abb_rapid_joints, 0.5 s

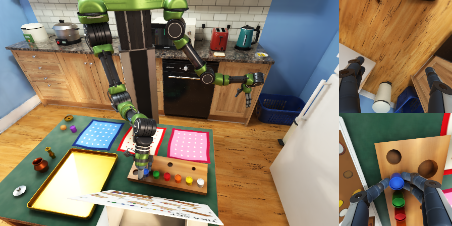R joints -12 28 81 -25 -80 -139, 674 -133 844, -1 1 -100, -86 51 2, 21, tips 0 -19 145, 12 20 146, -12 19 147. L joints 65 31 64 -38 -110 -74, 253 740 772, 0 0 -100, -100 0 0, 126, tips 0 75 145, 12 -74 147, -12 -74 147. Torso joints 561. Base. Camera 1105 -161 1534, -74 25 -63, 32 95 0
T_ROB_R: MoveAbsJ [-12.5,28.3,81.1,-25.5,-79.6,-139.0], vmax, fine, tool0;
T_ROB_R: g_MoveTo 21.3;
T_ROB_R: Set_thumb [0.0,-19.0,145.0];
T_ROB_R: Set_index [11.5,19.7,145.7];
T_ROB_R: Set_middle [-11.5,19.1,146.6];
T_ROB_L: MoveAbsJ [65.0,31.4,64.0,-38.3,-110.0,-73.7], vmax, fine, tool0;
T_ROB_L: g_MoveTo 126.1;
T_ROB_L: Set_thumb [0.0,75.2,145.4];
T_ROB_L: Set_index [11.5,-74.1,146.5];
T_ROB_L: Set_middle [-11.5,-74.1,146.5];
Set_torso [561.5];
Set_base [0.0,0.0,0.0];

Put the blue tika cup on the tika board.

T_ROB_R: MoveAbsJ [-12.4,28.3,81.0,-25.5,-79.5,-139.0], vmax, fine, tool0;
T_ROB_R: g_MoveTo 29.9;
T_ROB_R: Set_thumb [0.0,-23.5,145.1];
T_ROB_R: Set_index [11.5,24.8,146.4];
T_ROB_R: Set_middle [-11.5,24.4,147.3];
Set_base [-0.1,-0.1,0.0];
